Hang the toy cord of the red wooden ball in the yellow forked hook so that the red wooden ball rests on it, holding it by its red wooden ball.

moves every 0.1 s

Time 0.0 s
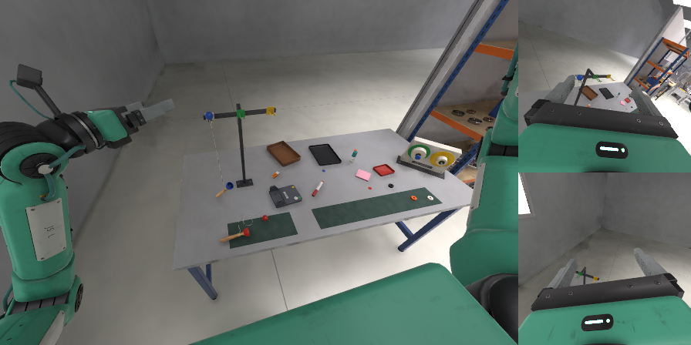C545 R550488359456508589583467544110e630556321 L443546351549508587585475455110e385622271

R499499498500500500460 L499499498
R498504498499500500460
R497512499498500499460
R494526499496500497466
R491541500493500496500
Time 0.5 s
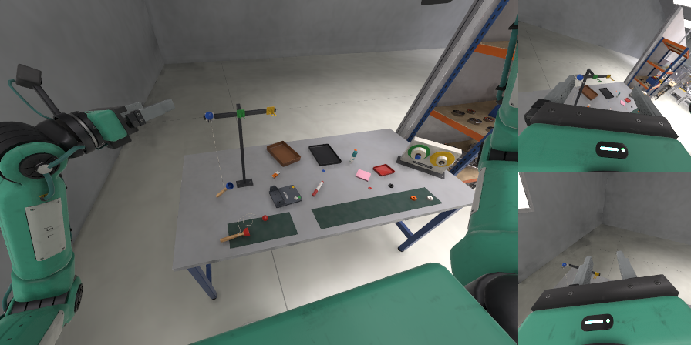C545 R548497359456513589583467546047e632558319 L443546351549508587585475455110e385622271

R488552500491500496500
R487556500490501495500
R487556500490501495500
R487557500490500495500
R487557500490500495500
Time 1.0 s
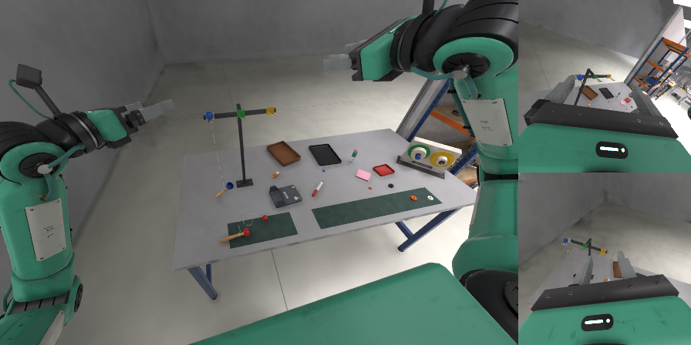C545 R541528361459532585580469551047e636567315 L443546351549508587585475455110e385622271

R488556500491500495500
R488557501491500495500
R488557501490500495500
R487557500490500495500
R487556500491500495500e496517500
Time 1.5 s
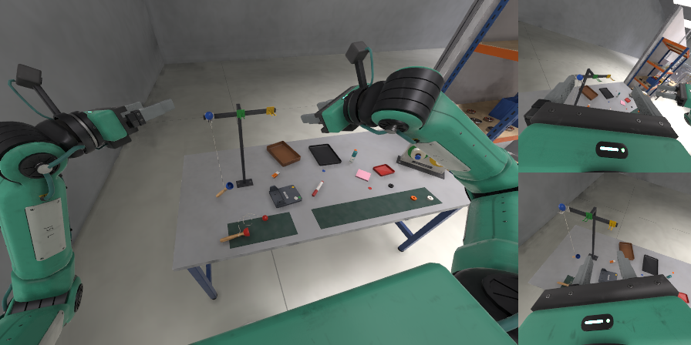C545 R535559362463550578578471556047e636577312 L443546351548508587586475455110e385622271

R488556500491500495500e495517500
R489555500491501495500e493520502
R489556501491501496500
R488556501491500496500
R488556501491500495500
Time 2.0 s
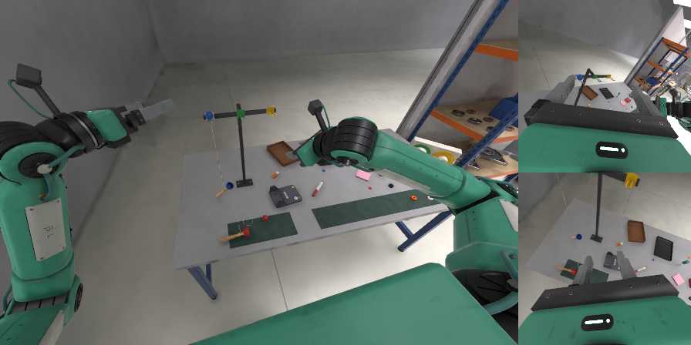C545 R529590363468566568576474560047e632587312 L443546351548508587586475455110e385622271

R489556501491500495500
R489556501491500496500
R489555501491501496500
R489555501491501496500
R489556502492500496500e485520501
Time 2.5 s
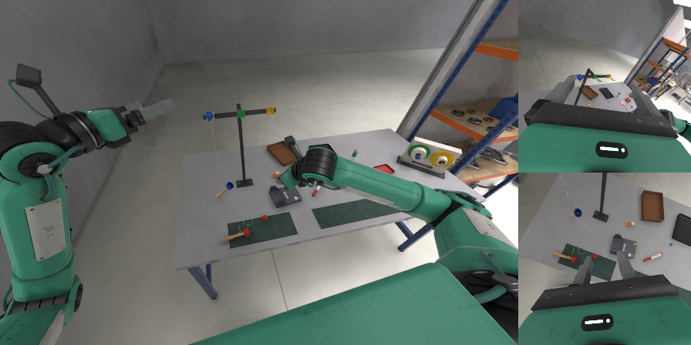C545 R523622364474579556574479564047e625600312 L443546351548508587586475455110e385622271

R489555503492500496500e485518501
R490554503492500496500
R490554502492500496500
R490556502492500496500
R490555504493500496500
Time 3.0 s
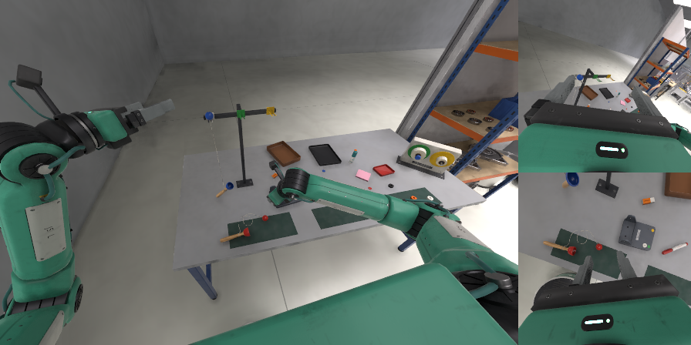C545 R518650366480587545573483566047e617611312 L443546351548508587586475455110e385622271

R490555505493500496500
R491554506493501496500
R492553506493501497500
R492550506494500497500
R494544507495500497500
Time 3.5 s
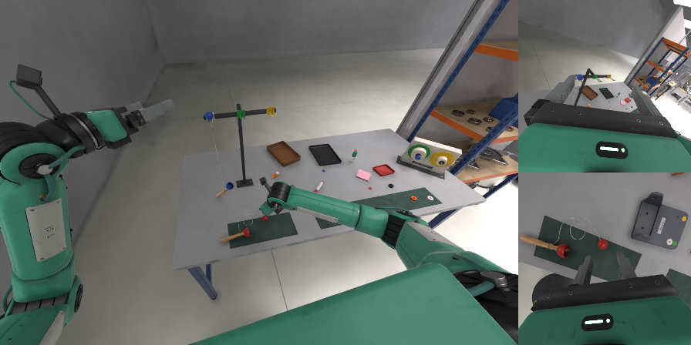C545 R513682370487594532572487568047e605621312 L443546351548508587586475455110e385622270

R495533506496500498500
R497521504497500499500
R499510502
hold
hold
hold
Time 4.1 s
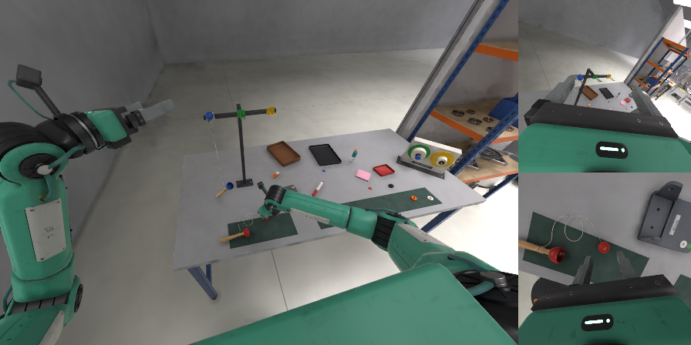C545 R512691372489595528572488569047e599624313 L443546351549508587585475455110e385622271

hold
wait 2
R500498498
hold
hold
R500502500
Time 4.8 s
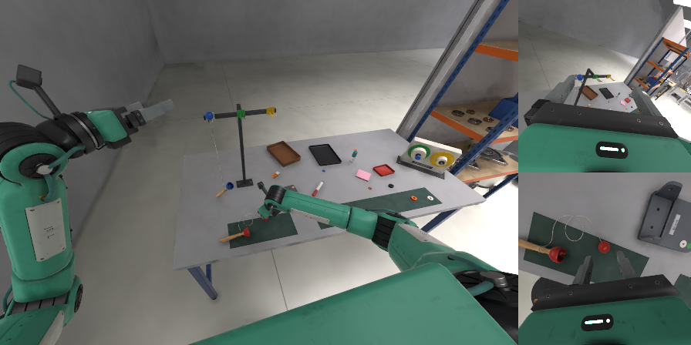C545 R512690372489595528572488568047e599624313 L443546351549508587585475455110e385622270

R499515502
R498528504500499500500
R497534505
R497532506
R497523505
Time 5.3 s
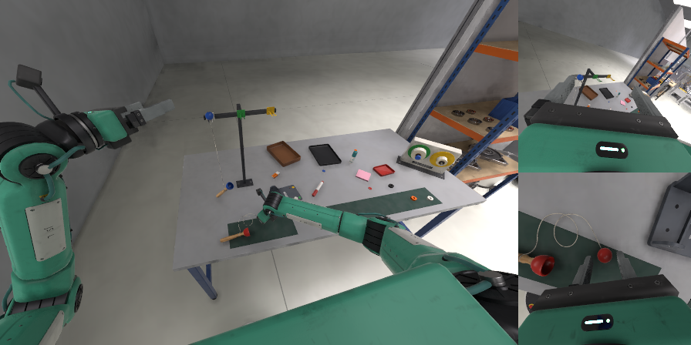C545 R511706375489595528571488569047e594628312 L443546351548508587586475455110e385622270

R499513503
R500505501
hold
hold
R500499500500500500460
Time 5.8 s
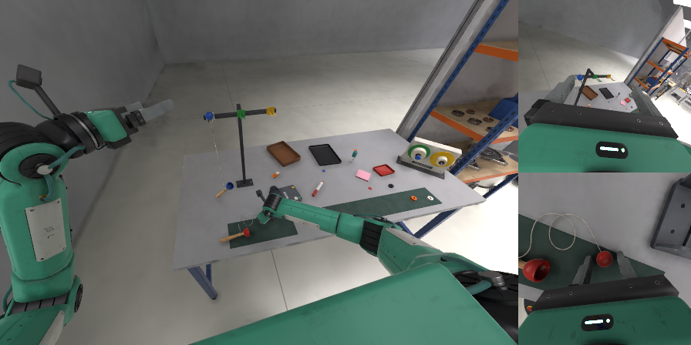C545 R510708376489595528571488569046e592629312 L443546351549508587585475455110e385622270

R500499500500500500460
R500499499501500500464
hold
hold
hold
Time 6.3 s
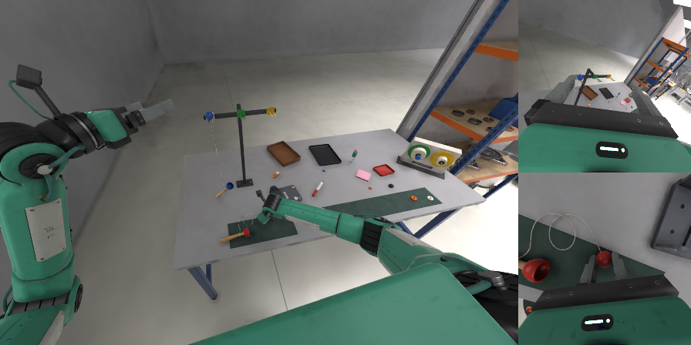C545 R510708376489595529571488569028e592629312 L443546351549508587585475455110e385622270

R500492499500501500500
R499484499
R496471497499502500500
R492460494499503501500
R489454492500504501500
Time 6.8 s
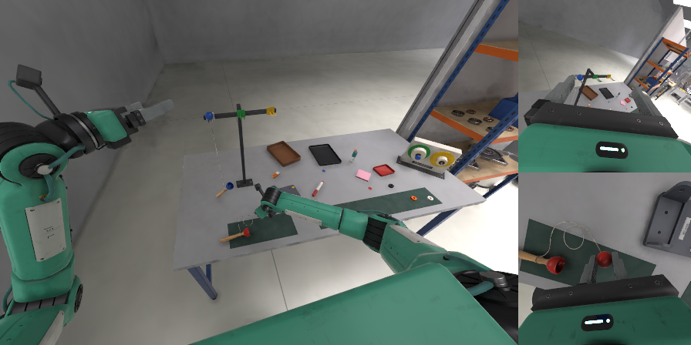C545 R508694374489595529574489566028e594627313 L443546351549508587585475455110e385622270

R487453490499505501500
R484451488499506502500
R481451487499506502500
R479452486499507502500
R478451485499508502500
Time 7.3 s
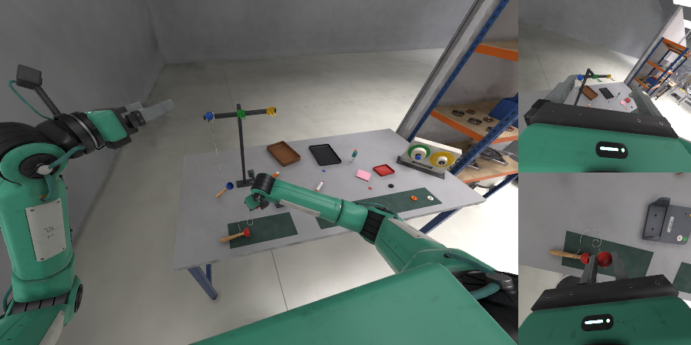C545 R498668368489595529582493557028e592624318 L443546351549508587585475455110e385622270

R477452483499509502500
R477453484500509502500
R476452484499508502500e476486520
R477452484499508502500e480471529 L501499499
R478452485499508503500e482461533
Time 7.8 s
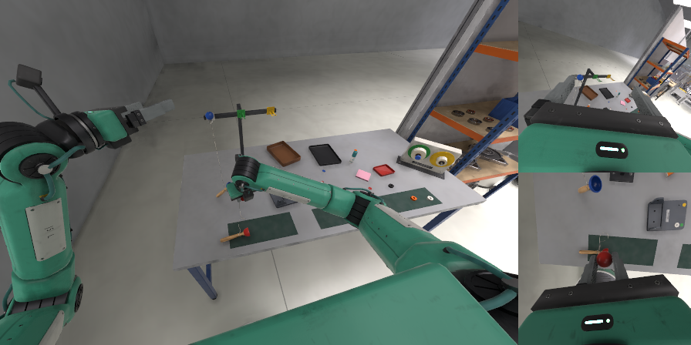C545 R485642360489595530590496543028e581617327 L443546351549508587585475455110e386622271

R478452485499508503500e482455533
R481452486499508502500e480458528
R483451487500508502500e481455525
R485451489500508503500e484450523
R488452491499508503500e488444521
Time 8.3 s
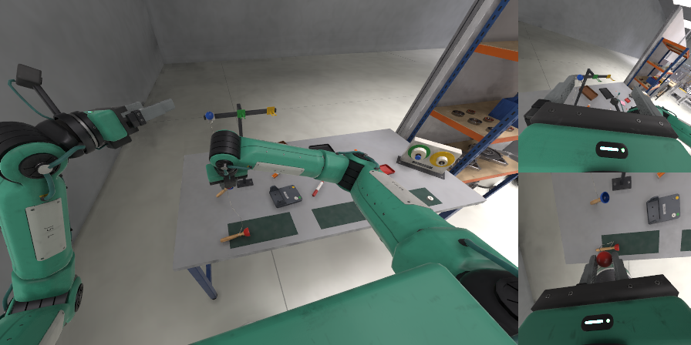C545 R476616354489594532596501528028e571592342 L443546351548508587585475455110e386622271

R493454494499509503500e492441517
R496454496500509502500e495441513
R498457497500508502500e496451508
R500461498499508503500e497459504
R501465499500508503500e500463502
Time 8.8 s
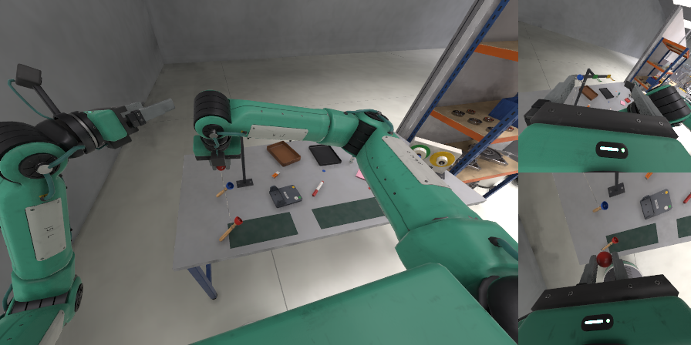C545 R474594353490594533599506512028e569563348 L443546351548508587585475455110e386622271

R502467501500508503500e502463500
R507471505500508503500e506473499
R513475512500509502500e510484498
R520479522501509502500
R527481529501508503500
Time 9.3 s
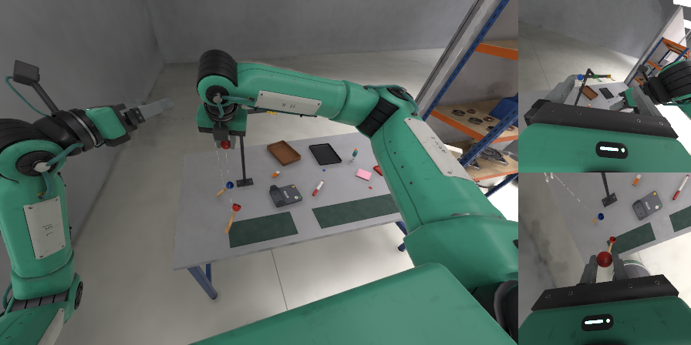C545 R480579360491593535599510496028e574549348 L443544351548508587585475455110e386621272

R531484533501507503500
R533488534501507502500
R533492534501506501500
R532495534501504501500
R532497535501503501500
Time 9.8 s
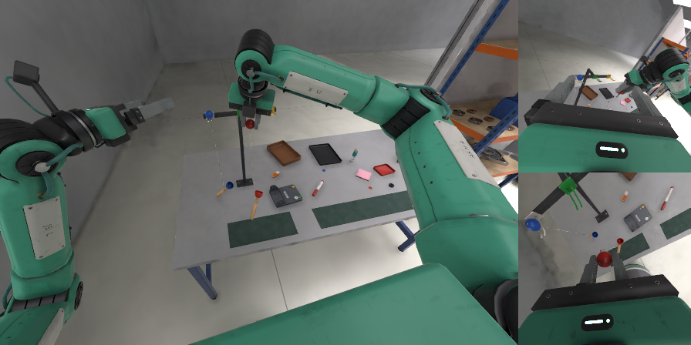C545 R497575379492593537598514486028e588549345 L443545351549508587585475455110e385621271

R532498536501503501500
R532499535
R531499533
R530499531
R526499528
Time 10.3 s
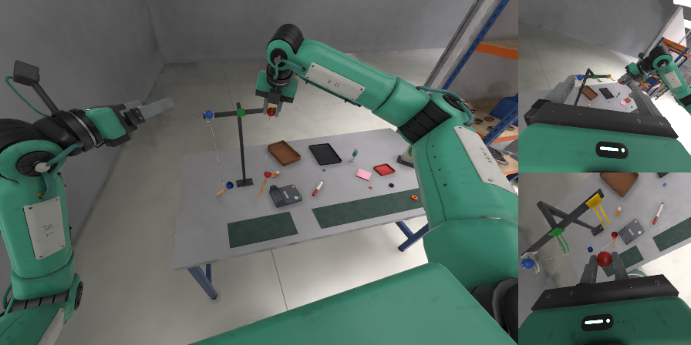C545 R514575398492593537598515484028e599551341 L443545351549508587585475455110e385621271

R519499520
R512499512
R505499505
R501499500
hold
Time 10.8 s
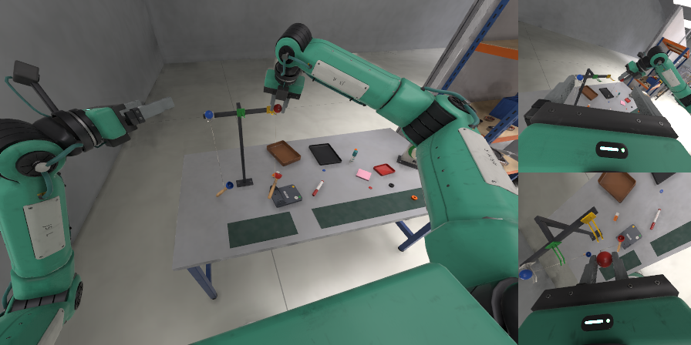C545 R519575403492592537598515484028e601552340 L443545351548508587585475455110e385621271

hold
hold
hold
R499498498
hold
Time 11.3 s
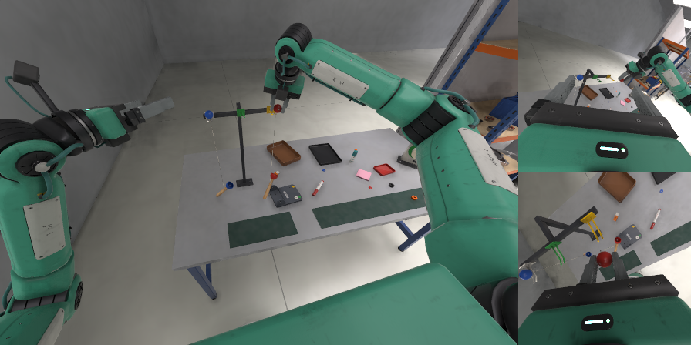C545 R518575403492592537598515484028e601552340 L443545351548508587585475455110e385621271

hold
R500499498
hold
hold
hold
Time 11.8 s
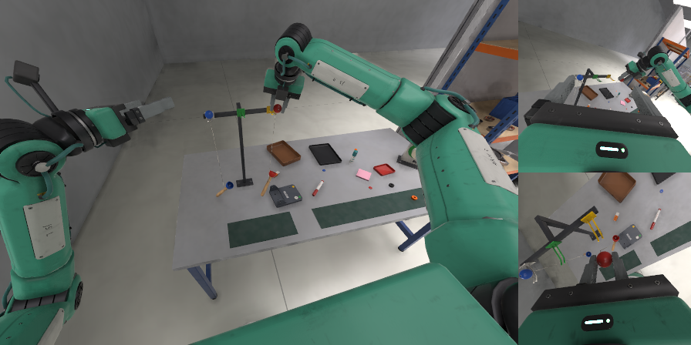C545 R518575403492592537598515484028e601552340 L443545351549508587585475455110e385621271

hold
hold
hold
hold
hold
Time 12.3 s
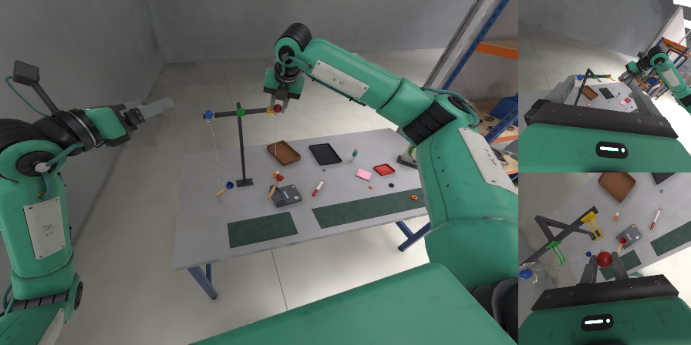C545 R518575403492592537598515484028e601552340 L443545351549508587585475455110e385621271

hold
hold
hold
hold
hold
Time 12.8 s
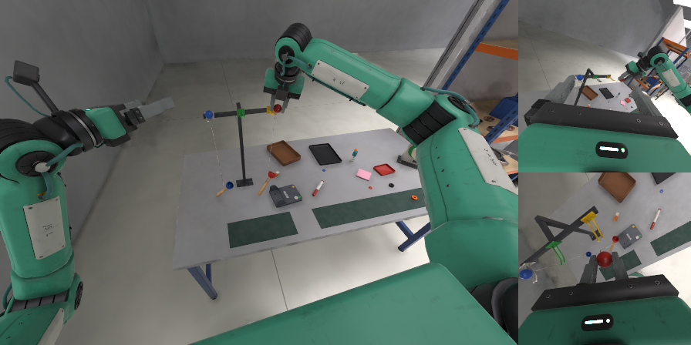C545 R518575403492592537598515484028e601552340 L443545351548508587585475455110e385621271

hold
hold
hold
hold
hold
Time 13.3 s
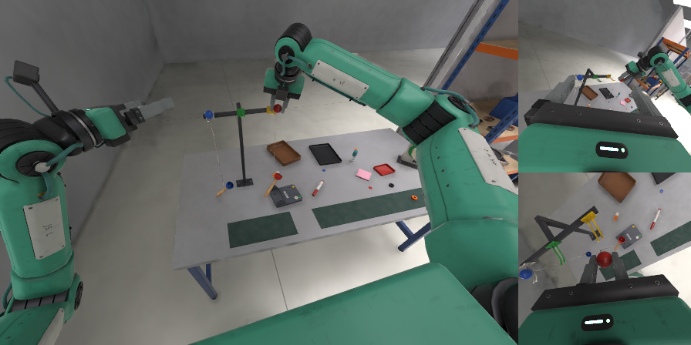C545 R518575403492592537598515484028e601552340 L443545351548508587585475455110e385621271

hold
hold
hold
hold
hold
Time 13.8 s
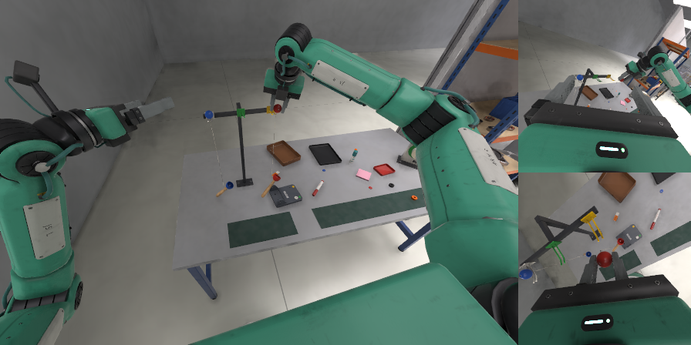C545 R518575403492592537598515484028e601552340 L443545351548508587585475455110e385621271

hold
hold
hold
hold
hold
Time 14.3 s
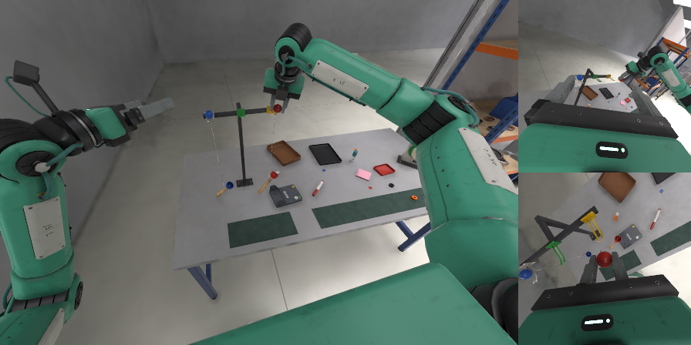C545 R518575403492592537598515484028e601552340 L443545351549508587585475455110e385621271

hold
hold
hold
hold
hold
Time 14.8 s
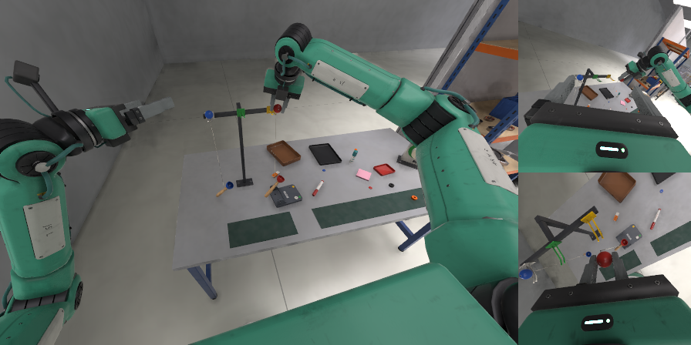C545 R518575403492592537598515484028e601552340 L443545351549508587585475455110e385621271

hold
hold
hold
hold
hold
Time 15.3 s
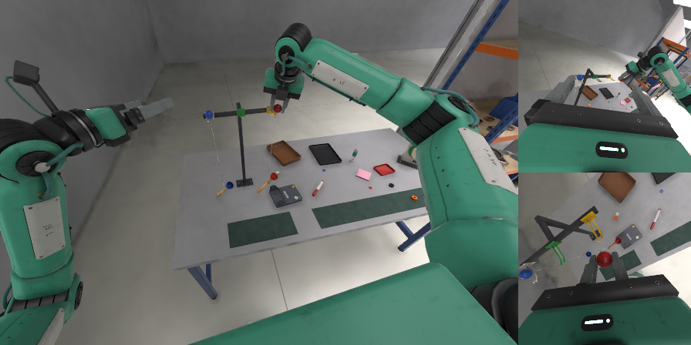C545 R518575403492592537598515484028e601552340 L443545351548508587585475455110e385621271

R500500500
R500501502
R500502505
R500503507
R499505509
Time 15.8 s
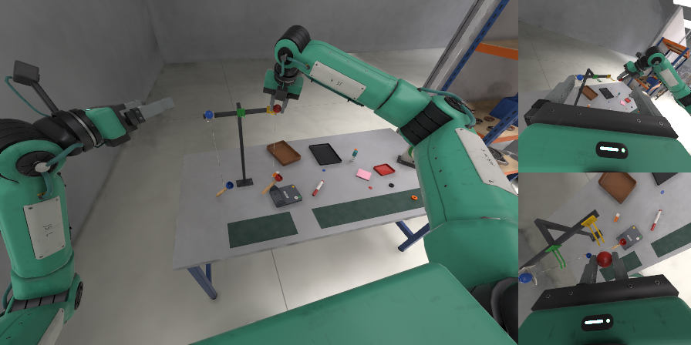C545 R518576406492592537598515484028e600552341 L443545351548508587586475455110e385621271

R499505510
R498505510
R497505509
R497503509
R498501510
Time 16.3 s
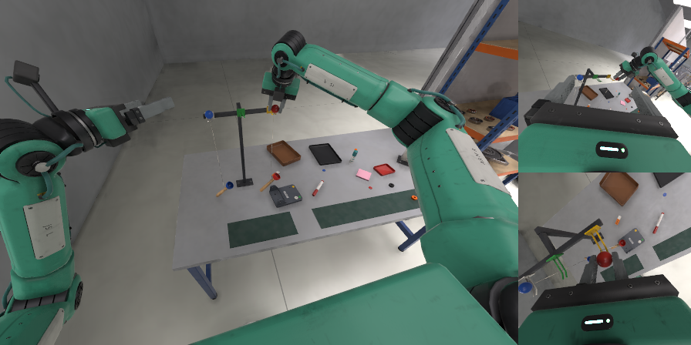C545 R517579412492593537598514484028e597553342 L443545351548508587586475455110e385621271

R498501510
R498502509
R497504509
R498505508
R499505505
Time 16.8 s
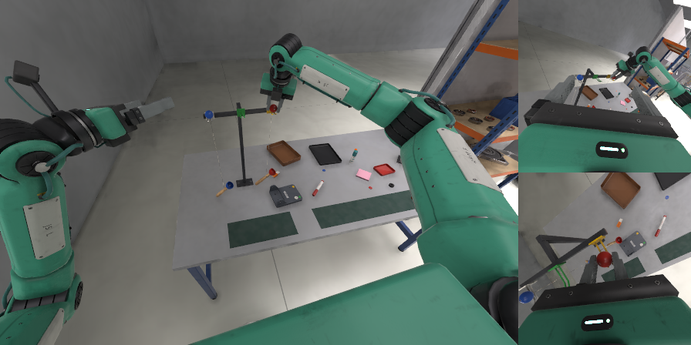C545 R516582417492593537598514484028e593554343 L443545351548508587586475455110e385621271

R499504503
hold
hold
hold
hold
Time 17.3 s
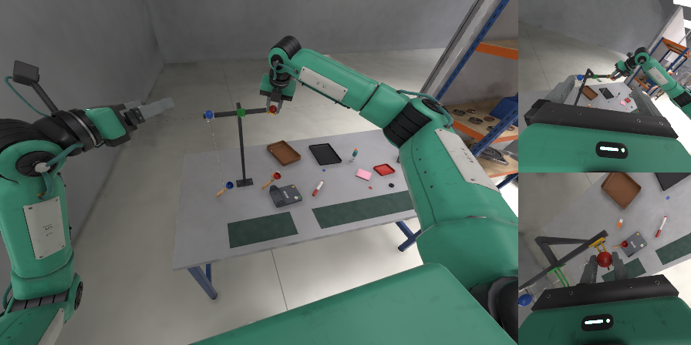C545 R516583418492592537598514484028e593555343 L443545351549508587585475455110e385621271

hold
R500499499500500500540
R500499498500500500540
R500499498500500500540
R500499498500500500540
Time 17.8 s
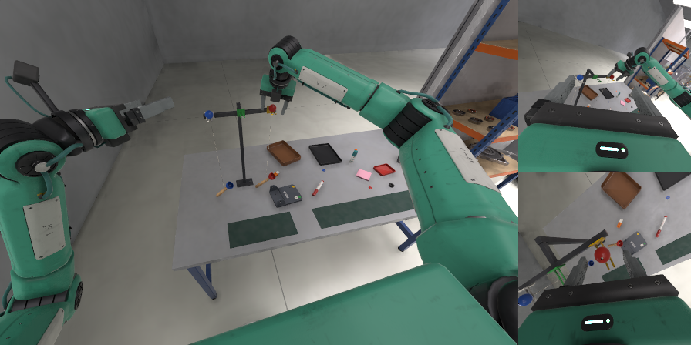C545 R516583418492592537598514484079e593555343 L443545351548508587585475455110e385621271

R500499499500500500540
R500499499500500500521
hold
hold
hold
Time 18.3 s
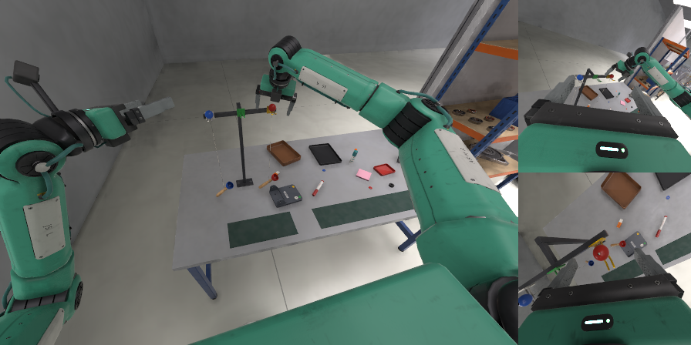C545 R516583418492593537598514484110e593555343 L443545351548508587585475455110e385621271

hold
R501496496
R501491492
R503481486
R505471479
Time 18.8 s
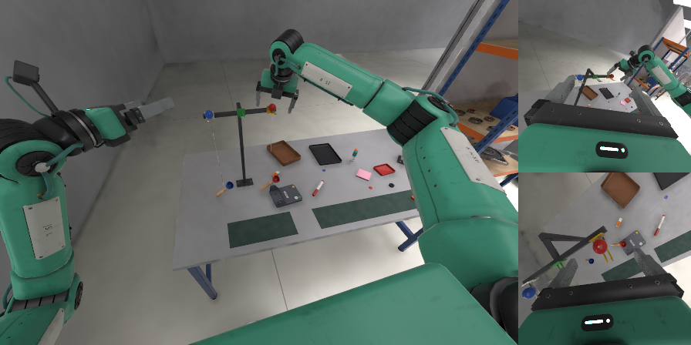C545 R517577414492592537598515484110e594553343 L443545351549508587585475455110e385621271

R506464474
R506462471
R506466474
R505473480
R502484487
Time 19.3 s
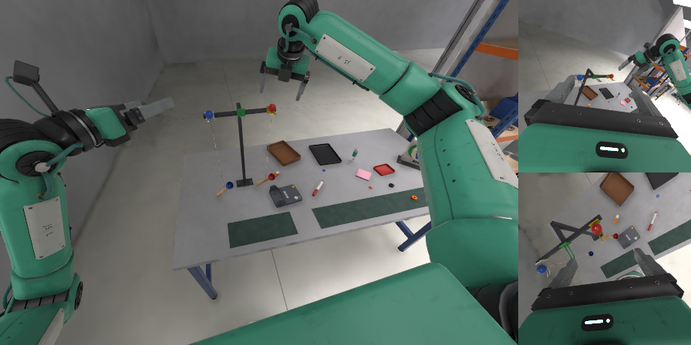C545 R519560402492592538598515484110e599546341 L443545351549508587585475455110e385621272

R500492494
R500498498
hold
hold
hold
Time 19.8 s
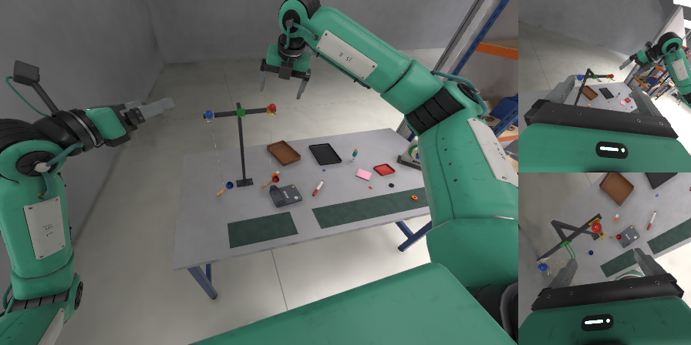C545 R519560402492593537598514484110e599545340 L443545351549508587585475455110e385621271

hold
hold
hold
hold
hold
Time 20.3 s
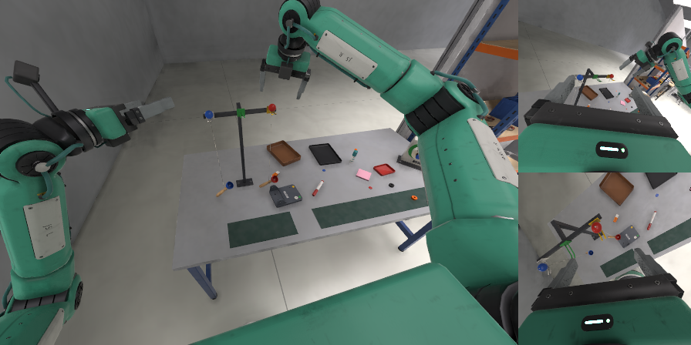C545 R519560402492593537598514484110e599545340 L443545351549508587585475455110e385621271

hold
hold
hold
hold
hold
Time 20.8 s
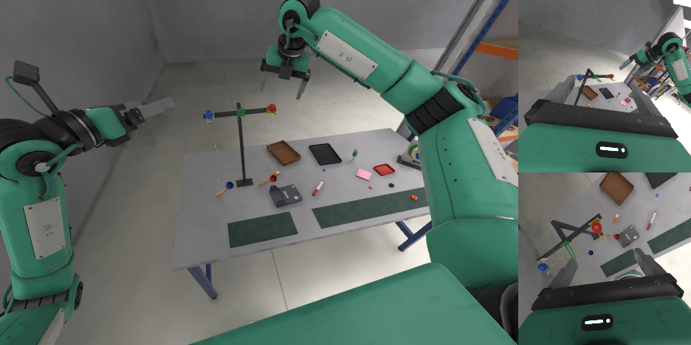C545 R519560402492593537598514484110e599545340 L443545351549508587585475455110e385621271

hold
hold
hold
hold
hold
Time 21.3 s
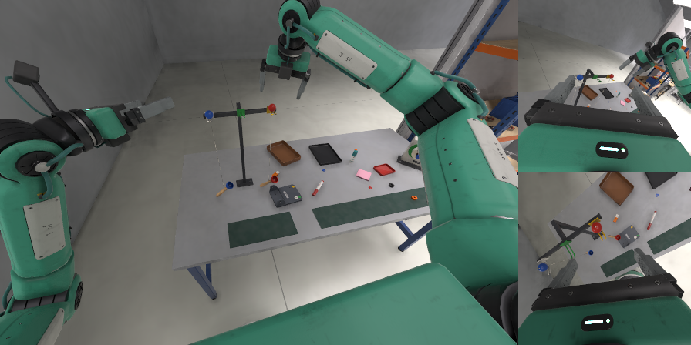C545 R519560402492593537598514484110e599545340 L443545351549508587585475455110e385621271

hold
hold
hold
hold
hold
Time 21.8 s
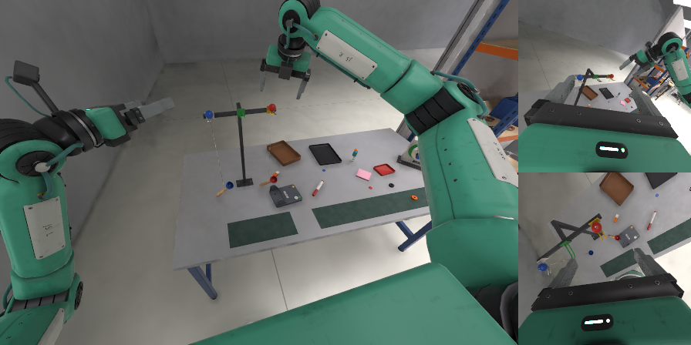C545 R519560402492593537598514484110e599545340 L443545351548508587585475455110e385621271

hold
hold
hold
hold
hold
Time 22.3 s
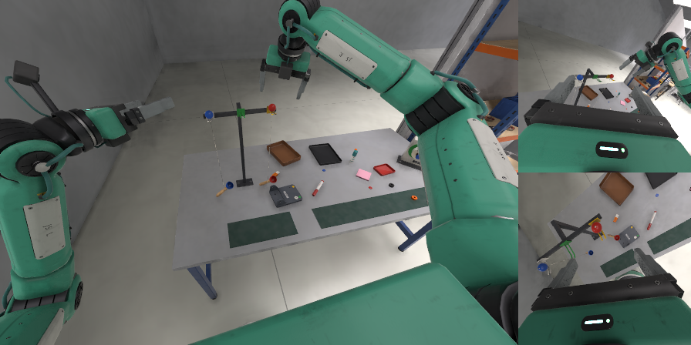C545 R519560402492593537598514484110e599545340 L443545351548508587585475455110e385621271

hold
hold
hold
hold
hold
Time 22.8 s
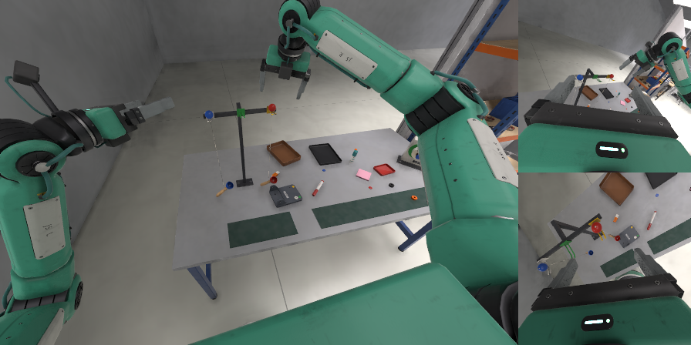C545 R519560402492593537598514484110e599545340 L443545351549508587585475455110e385621271

hold
hold
hold
hold
hold
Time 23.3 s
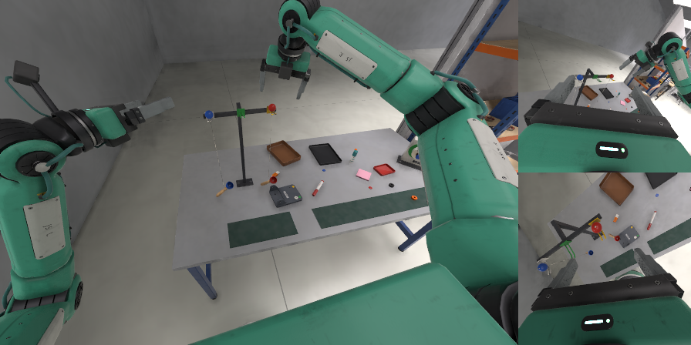C545 R519560402492593537598514484110e599545340 L443545351548508587585475455110e385621271

hold
hold
hold
hold
hold
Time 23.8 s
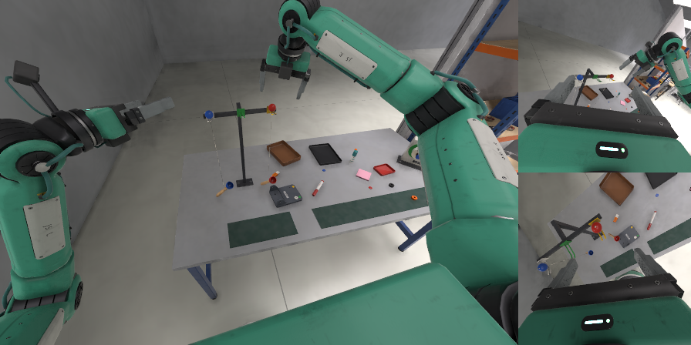C545 R519560402492593537598514484110e599545340 L443545351548508587585475455110e385621271

hold
hold
hold
hold
hold
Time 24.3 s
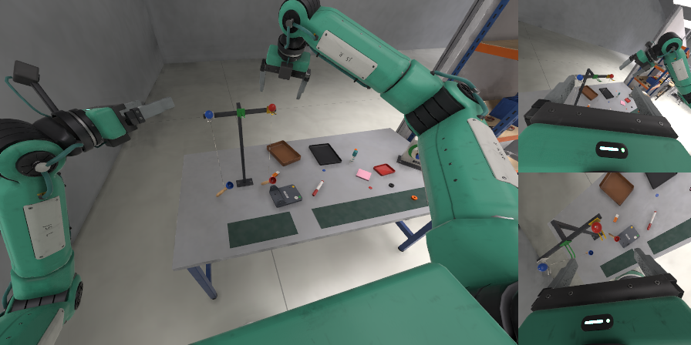C545 R519560402492593537598514484110e599545340 L443545351548508587585475455110e385621271

hold
hold
hold
hold
hold
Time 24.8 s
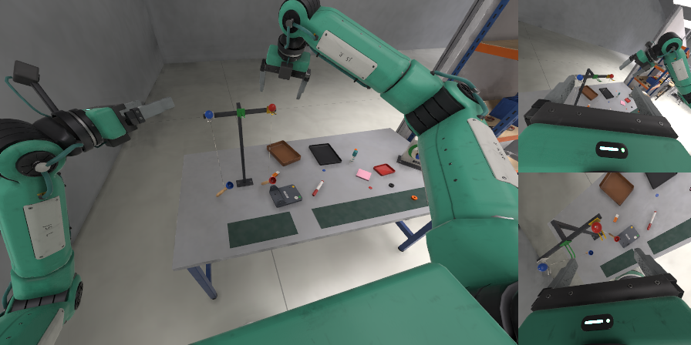C545 R519560402492593537598514484110e599545340 L443545351548508587585475455110e385621271

done
